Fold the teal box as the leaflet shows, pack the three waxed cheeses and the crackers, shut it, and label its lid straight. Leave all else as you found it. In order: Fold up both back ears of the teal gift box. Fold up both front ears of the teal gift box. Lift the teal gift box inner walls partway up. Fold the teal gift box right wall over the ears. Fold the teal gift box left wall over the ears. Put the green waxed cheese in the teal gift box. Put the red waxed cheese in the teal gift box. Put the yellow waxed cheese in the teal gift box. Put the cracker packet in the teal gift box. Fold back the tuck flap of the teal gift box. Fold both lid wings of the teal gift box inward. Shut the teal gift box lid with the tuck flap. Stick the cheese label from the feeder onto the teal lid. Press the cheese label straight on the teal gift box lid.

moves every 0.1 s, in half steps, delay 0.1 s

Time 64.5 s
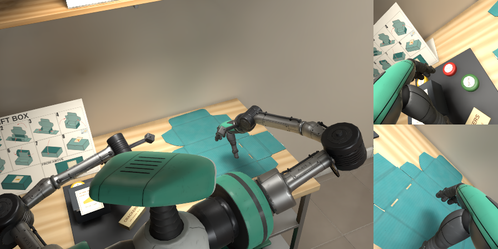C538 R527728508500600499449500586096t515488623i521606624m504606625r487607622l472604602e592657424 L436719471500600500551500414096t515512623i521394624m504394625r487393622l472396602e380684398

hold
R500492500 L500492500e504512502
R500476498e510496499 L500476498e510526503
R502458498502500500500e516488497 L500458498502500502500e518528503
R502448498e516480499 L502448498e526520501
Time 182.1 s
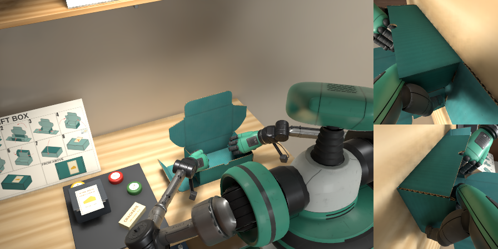C538 R543753533473569567409504459027t515527624i521571626m504566626r487567621l472569609e657712492 L496758516464564568409492459000t515462624i524449625m504451624r488452620l472450609e464712396

R511506515498500506500t500504500m500499499r500495500l500495500 L498514498
R509506513t500504500r500495500l500494500 L498514498i493513493
Rt500504500r500495500l500494500
Rt501500500m500498499r500501500l500498500 Lt504471486i495516492m501507496r500501500
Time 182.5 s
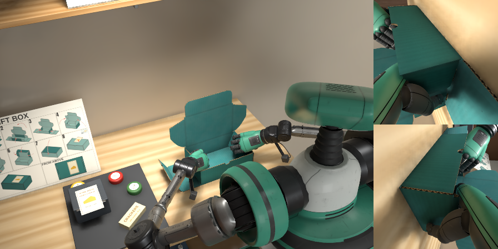C538 R544753534470569566409500459023t515531624i521572626m504567626r487561622l472562610e660711491 L496758516464564568409492459000t515460623i522447625m503450625r488451620l472450609e465712396

R502506504t501511497i500490498m500495499r500501500l500503500
Rt502522491i500484496m500492497 Lt505473487i501518492m501509495r500503499
R502508504t503530487i499480494m500489496r501497499
R502510502
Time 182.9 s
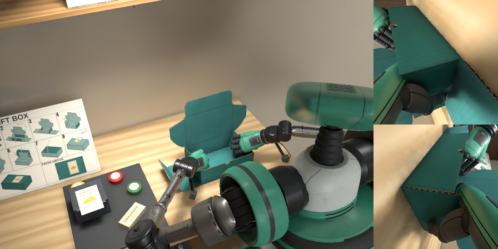C538 R544754534470569566409500459017t514535623i521569625m504566625r487562622l472564610e660711491 L496758516463564568409491459000t515460623i521447625m503450625r488451621l472450609e464712396

R500514502t504519492i499487496m500492497r501496499l500499500 Lt504473487i498516492
R498516500t505519493
R498520500t506522491i500487496m501492497r500496499
R498522502t507525489i500486496m501491497r500496498
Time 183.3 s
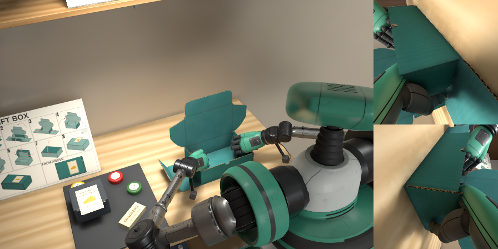C538 R544755534470569566409500459013t513537623i520566625m503564625r488561621l472563610e660711491 L496758516463564568409492459000t515460623i522447625m503450625r487452621l472450609e465712396

Rm501492497
Rt506526489i500487496r500497499
hold
Rm500494498
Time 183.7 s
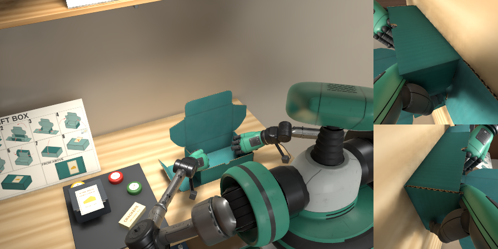C538 R544755535471569566408500460010t512537622i521563624m504562624r487560621l472563610e660711491 L496758516463564568409491459000t515460623i522447625m503450625r487452621l472450609e465712396

hold
Rt506522490i499490496m500495498
R498522500t505518493i500492497m500496498r501498500
R498524500t505514495i500494498m500497499r501499500 Lt503473487i498515493
R498526500t505512496i500496499m500498499
R498530500t504511497i500497499
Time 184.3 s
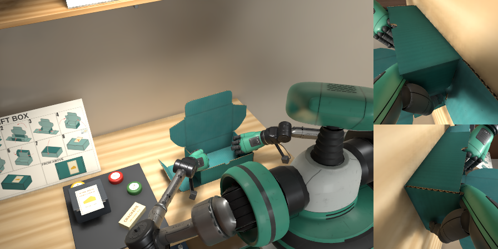C538 R544755534471569566408500460011t512536622i521563624m504562624r488560621l472563610e660712491 L496758516463564568409491459000t515460623i523447625m503450625r487452621l472450609e465712396

R498532502t504510497m500499499
R500532502t504509498i500498500m500499500 Lt502473487i497514494
R500534502i500499500r499500500
R500536502t504509498
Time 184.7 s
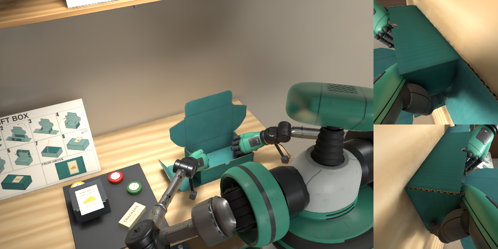C538 R544756534471571565408500460012t512535623i521562624m504561624r488559621l472563610e659712491 L496758516463564568409491459000t515460623i522447625m503450625r487451621l472450609e465712396

Lt503474488i498516493m502509495
Rr500501500
Rt505509497m500501500
Lt502474488i500517492m501509494
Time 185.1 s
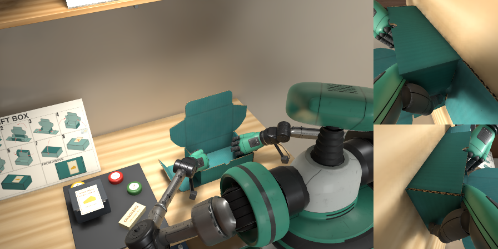C538 R544756534472572564408500460013t511534624i521562624m504561624r487560621l472563610e659712491 L496758516463564568409491459000t514460623i520447625m504449625r487451621l472450609e465712396

hold
R502530504r500499500 Li501519491
Rt504512497i500498500m500499500 Li503520490
R502524504t505522492i500493498m501496499r501498499 Li501518491m500510495
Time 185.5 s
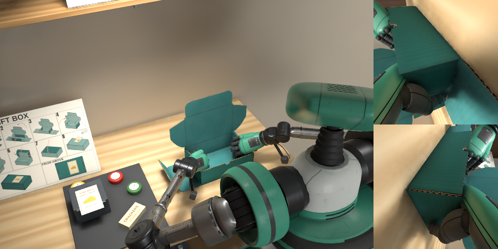C538 R544757534472572564408500460013t512534623i521562624m504562624r487560621l472563610e659712491 L496758516463564567409491459000t514460623i520448625m505450624r487452621l472450609e465712396

R502520504t506529488i500490496m501494498 Li499515493r500501500
R502516504 Li499514494m500509495
R500510504t506529487i499489496m500494498r500498500l500498500 Li499515493m501508495
R500506502 Li500517492m502507496r501502499
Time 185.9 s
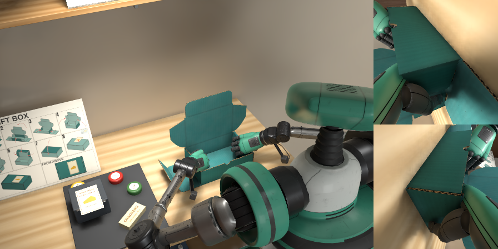C538 R544756534473572565408501460009t513536623i521560623m505560624r488559621l472563610e659712491 L496758516463564568409491459000t514461623i521447625m502450624r487452621l472450609e465712396

R498502502r500498499 Li499516493
Rr500497499
R498504500t504529487i500492498m500495499r500498500l500498500 Lt501473487i497511495
Rr500499500 Li498513494m501508496
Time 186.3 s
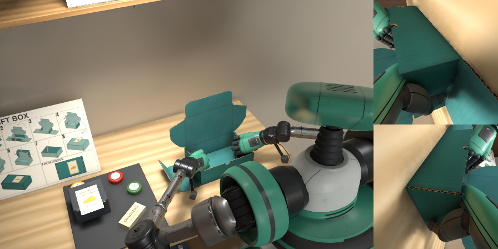C538 R544756535474571565408502461005t514538623i520557622m504557623r488558621l472561609e659712491 L496758516463564568409492459000t515461624i522447625m504450624r488452621l472450609e465712396

Rm500495498r500498499
hold
R498508500t503529486
R498510500
R498514500
R498516500 Lt501475488i498514493m501508495
Rt502529486
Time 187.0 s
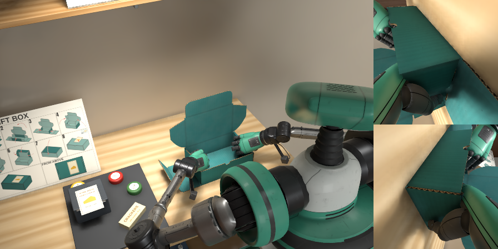C538 R544756535473571566408501461004t514538624i521556623m504557624r488557621l472559609e659712491 L496758516463564568409491459000t515460623i522447625m503450625r488452621l472450609e465712396

hold
Rr500499500
hold
R498516500t502526488i500495498m500496498
R498518500t501521491i500497499m500497499
R498522500t500518493i500499499m500498499
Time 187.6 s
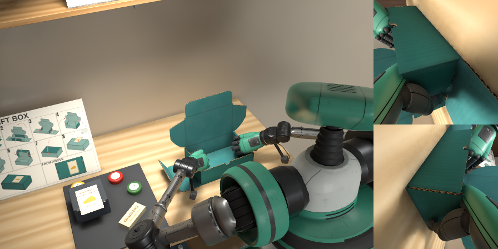C538 R544756534473571565408501461004t514538623i521556623m504557624r488558621l472559609e659712491 L496758516463564568409491459000t515460623i522447625m503450624r488452621l472450609e465712396

R498524502t500515494i500501500m500499499
R498528502t503514495i500499500
R500530502t504513495i499500500m501500500
R500532502t503513496
